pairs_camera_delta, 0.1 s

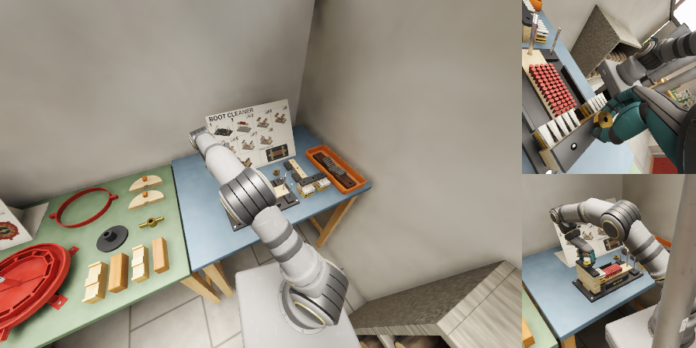R -106 67 641, 0 67 74, 67 55 -50, 28, tips 14 17 104, 20 58 106, 5 57 105. Base. Camera 658, 0 -68 -74

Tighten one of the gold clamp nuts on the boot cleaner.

position x=+0 y=+0 z=+0 rotation rx=-0.2 ry=+2.1 rz=+2.7 grip=+5 thumb thumb_x=+1 thumb_y=-2 thumb_z=+0 index index_x=+0 index_y=+4 index_z=+0 middle middle_x=+0 middle_y=+4 middle_z=+0 | base forward=+0 left=+0 turn_left=+0.0
